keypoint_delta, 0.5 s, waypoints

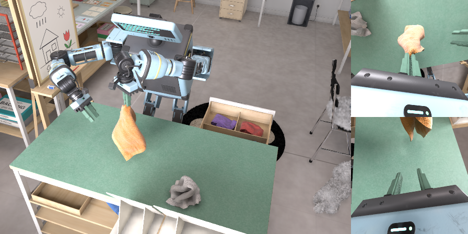R -375 1053 1292, 60 74 -28, -28 -13 -95, 40. L -184 875 1183, 1 100 0, -69 1 72, 3. Base. Camera 2019, 2 63 78, 100 -4 0

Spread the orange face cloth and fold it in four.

R503514500542451472522452469 L500500501500500491500500506
